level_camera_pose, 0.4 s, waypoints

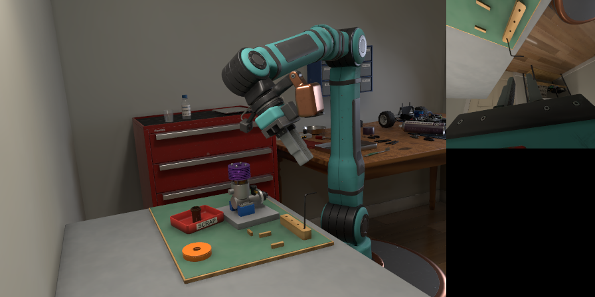R 157 192 775, 48 83 -28, 49 1 87, 24. Camera 372, -2 20 98, 100 8 0
R539548444548583472549501587024

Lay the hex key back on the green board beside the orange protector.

R537555446517548414598501520024
